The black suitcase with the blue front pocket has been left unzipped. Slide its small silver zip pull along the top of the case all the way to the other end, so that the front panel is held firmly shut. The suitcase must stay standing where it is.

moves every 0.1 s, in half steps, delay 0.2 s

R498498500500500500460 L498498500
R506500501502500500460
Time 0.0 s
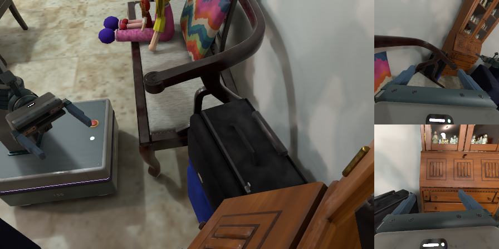C550 R438620341580507440441490420110e312587349 L468621553552515416421470446110e355596572

R519500505503502503460
R547504510509506506500
R580508518514510510500
R613512526521514516460
R638516533526516519464
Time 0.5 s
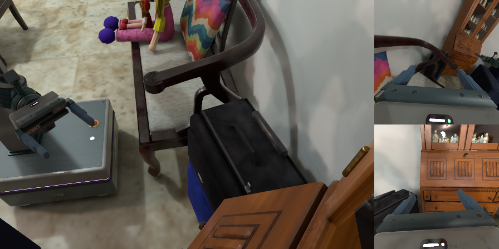C550 R441620341579509439440491421097e314589350 L468621553552515416421470446110e355596572

R654520537530516522500
R661522539531516522500
R662526537531516522500
R662528535531518522500
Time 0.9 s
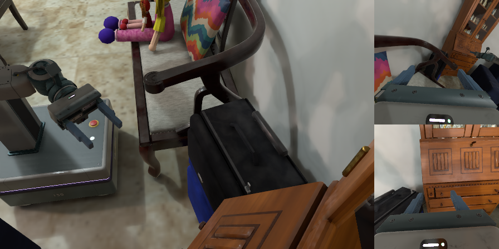C550 R458623345573521435435494425070e334604360 L468621553552515416421470446110e355596572

R661532530531518522500
R662534528531518522500
R661540524531516522500
R658546519531516522500
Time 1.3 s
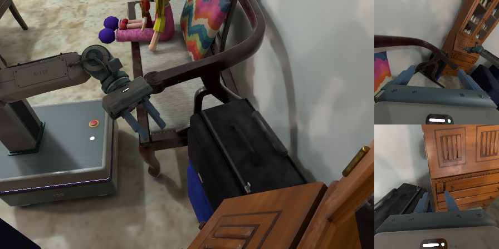C550 R484627350563541433428498431040e365613371 L468621553552515416421470446110e355596572

R652554510530518522500
R644562501530518520500
R624566490528516519500
R599566482525514517500
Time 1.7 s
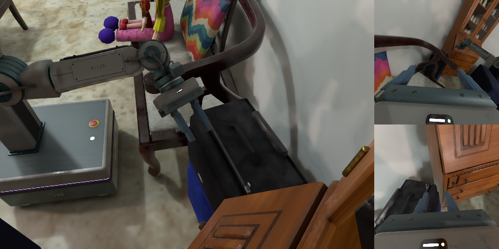C550 R514636353548561437421500439040e397610378 L468621554552515416421470446110e355596572

R570560474519510513500
R546552472516508510500
R527542476511506507500
R513528481507504504500
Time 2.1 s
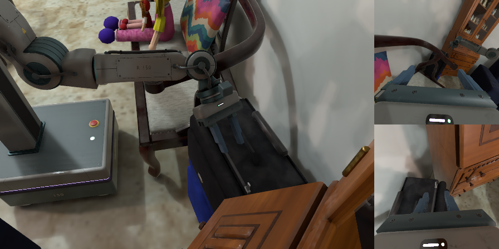C550 R532647351536573443416500446040e422599380 L468621554552515416421470446110e354596572

R505518487
hold
R501500496502500500500
hold
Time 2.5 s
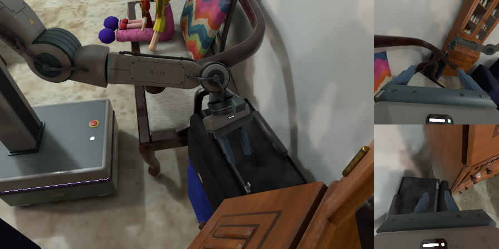C550 R536653348532577445414500449040e429594380 L468621553552515416421470446110e354596572

hold
R498498500
hold
hold
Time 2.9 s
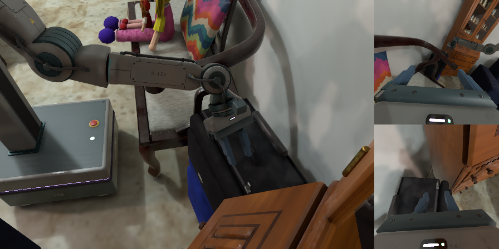C550 R536653348532578446414500449040e430593379 L468621553552515416421470446110e354596572

R496498499
R496496499
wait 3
L498496500
R498496500
Re500514500 L498494500e499510506
Re499526498 Le496518509
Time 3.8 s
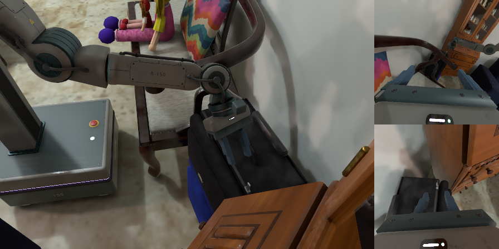C550 R536653347532578446414500449040e429593379 L468621553552515416421470446110e354596572

Re497540495 Le494528515
Re497546495 Le494532517
Re498548493 Le493534519
Re500550494 L499496498e493534519
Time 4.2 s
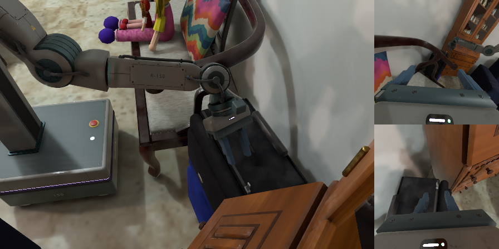C550 R536653348532578446414500449040e429597379 L468621554552515416422470446110e354598574

Re500546494 Le495532519
R499498498e501540496 Le496530516
Re503532497 L499498498e499524512
Le500518508
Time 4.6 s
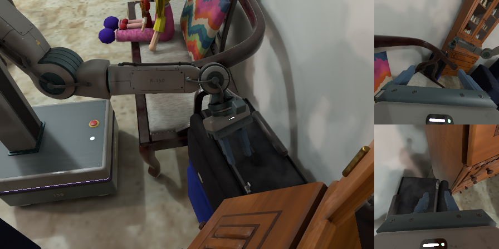C550 R536653348532578446414500449040e428605377 L468621553552515416421470446110e352604577

L498498500
hold
hold
hold
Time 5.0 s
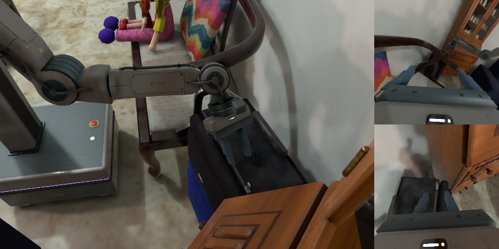C550 R536653347532578446414500449040e428610377 L468621553552515416421470446110e351607579

R502508492
R508520485
R515536473
R521550464
R525558457
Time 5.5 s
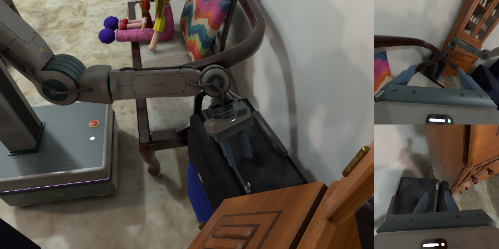C550 R537654347532578446414500449040e428609377 L468621554552515416421470446110e351607579

R526560455
R522554460
R517546467500500498500
R512532476
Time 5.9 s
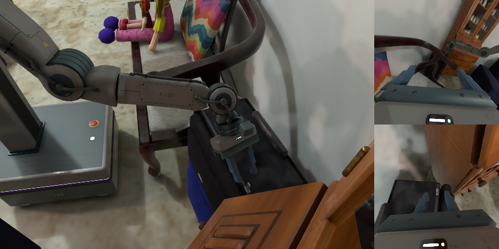C550 R541664339532578446414500449040e434605376 L468621553552515416421470446110e351607579

R508520484
hold
R501502496
hold
